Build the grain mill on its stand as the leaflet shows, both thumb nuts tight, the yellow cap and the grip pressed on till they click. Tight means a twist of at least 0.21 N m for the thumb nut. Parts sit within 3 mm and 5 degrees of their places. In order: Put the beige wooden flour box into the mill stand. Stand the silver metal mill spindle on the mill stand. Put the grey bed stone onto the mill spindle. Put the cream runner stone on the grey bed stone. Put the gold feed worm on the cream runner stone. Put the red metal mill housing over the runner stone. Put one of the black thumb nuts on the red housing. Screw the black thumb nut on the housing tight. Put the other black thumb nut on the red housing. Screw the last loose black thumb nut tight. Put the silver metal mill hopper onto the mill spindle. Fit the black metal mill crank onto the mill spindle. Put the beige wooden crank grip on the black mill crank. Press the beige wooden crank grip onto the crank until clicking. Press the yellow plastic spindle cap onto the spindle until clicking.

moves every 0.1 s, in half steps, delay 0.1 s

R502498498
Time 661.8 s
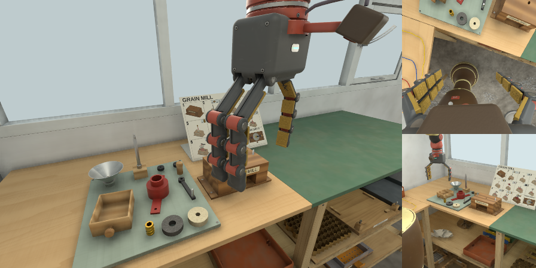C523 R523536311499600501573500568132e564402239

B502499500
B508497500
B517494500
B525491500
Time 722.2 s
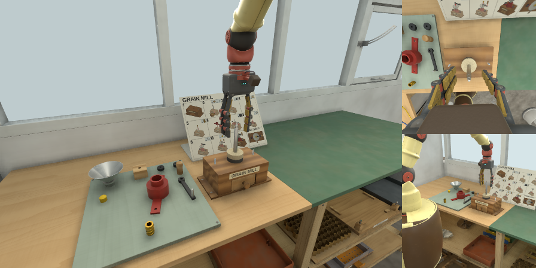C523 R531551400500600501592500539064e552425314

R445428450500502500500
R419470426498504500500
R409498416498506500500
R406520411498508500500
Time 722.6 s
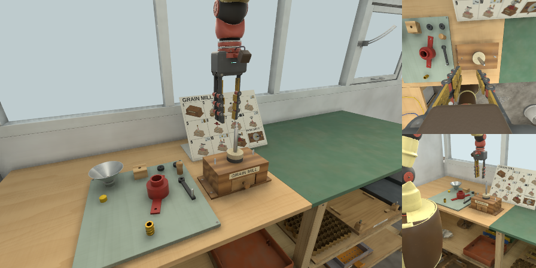C523 R517543388500600500593500536040e547418303

R408526413500508500500
R412534414500508500500
R412538414500508502500
R413544417500510502500
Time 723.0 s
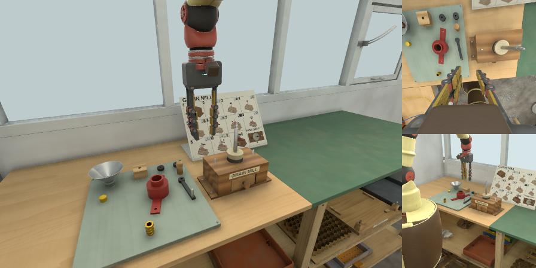C523 R499550371501600501595499531040e538417297

R415550419500510502500
R418558422498508502500
R420566424498508502500
R425574429500508502500
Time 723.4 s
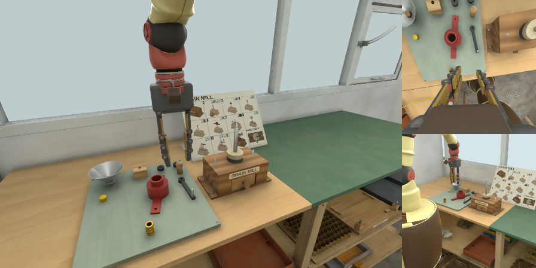C523 R482562355501600500597499525040e528421294

R430580432500508502500
R444582445500506502500
R458578459500504502500
R475570474500504502500
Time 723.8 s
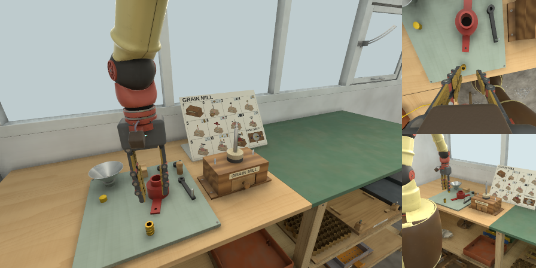C523 R470577344501600500598499520040e519427294

R487558485
R496542491
R499530496
R500516498
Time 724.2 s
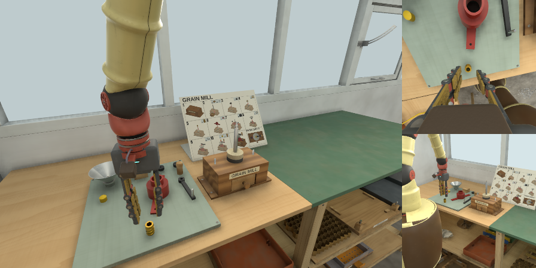C523 R467589341501600500598499519040e512435297

R502508500
R502500500
hold
hold
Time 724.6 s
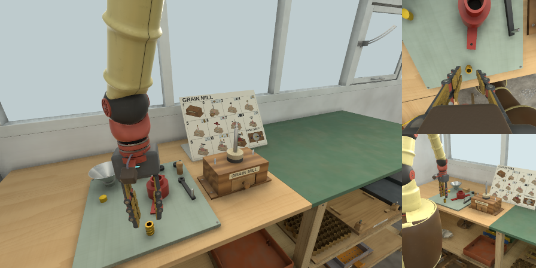C523 R467590341500600500598500519040e511436298

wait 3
R505498503
hold
R505498503
hold
Re487494514
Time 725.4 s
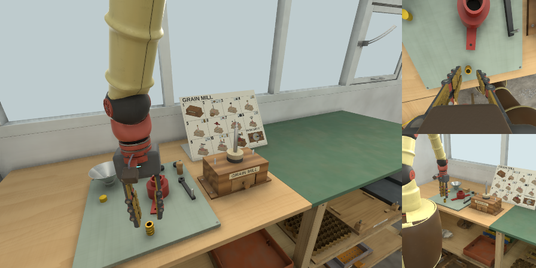C523 R467590341500600500598500519040e511436298

Re487494514
hold
hold
R503512496500502500500
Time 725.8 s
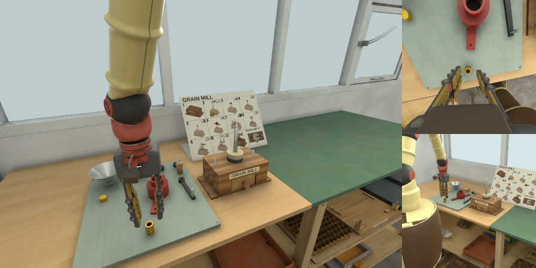C523 R467590342500600500598500519040e510435299

R501528494
R501540496
R500534500
R502526500
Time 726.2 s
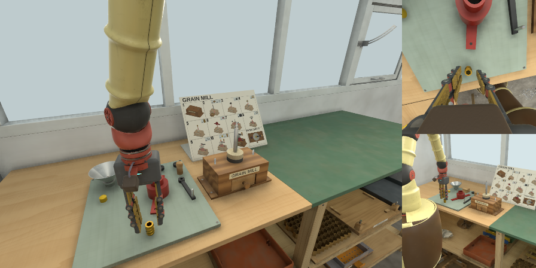C523 R467597341501600500598499518040e508440301

R504514499
R504506499
R504502499500500502460
R502500500
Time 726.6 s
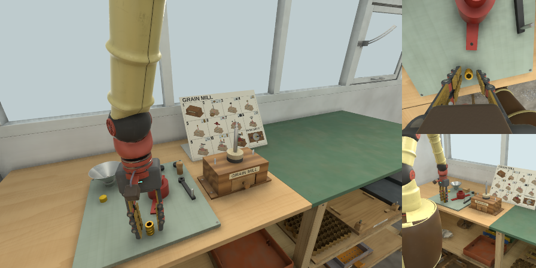C523 R467600341500600500598500518040e507442302

hold
hold
hold
hold
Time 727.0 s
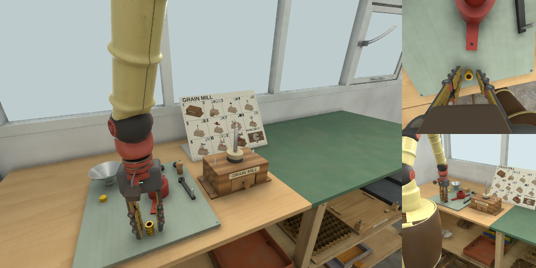C523 R467600341500600500598500518036e507442302

hold
hold
hold
hold
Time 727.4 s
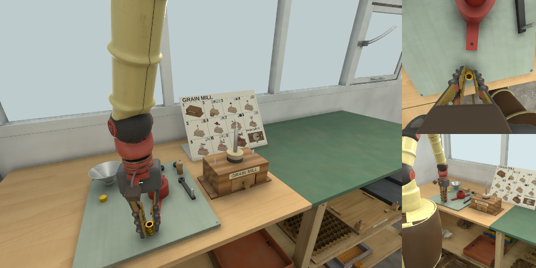C523 R467600341500600500598500518019e507442302

hold
hold
R504474501
R506448501
R509414508502498500500
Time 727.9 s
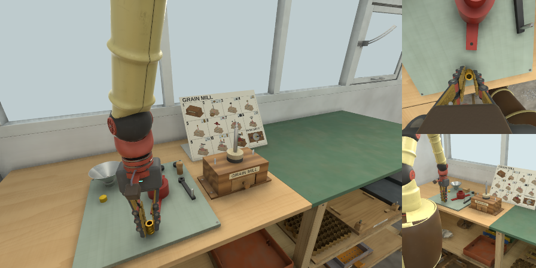C523 R467596341500600500598500518019e509439301

R518394512500496500500
R527378526500494500500
R539376537498494500500
R551380549498494498500
